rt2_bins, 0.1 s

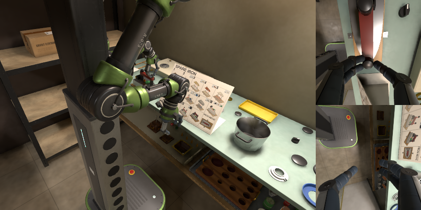R 161 -217 164, 31 1 -95, 95 4 31, 49, tips 0 -34 146, 12 32 147, -12 32 147. L 470 280 146, 0 0 -100, 99 -13 0, 20, tips 0 20 145, 12 -16 146, -12 -18 147. Base. Camera -364 -641 775, 57 58 -59, 73 -68 4

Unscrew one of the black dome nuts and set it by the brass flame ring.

0 128 128 128 128 128 128 155 128 128 128 128 128 128 128 128 128 128 128 128 128 128 86 213 128 128 128 128 128 128 128 128 128 128 128 128
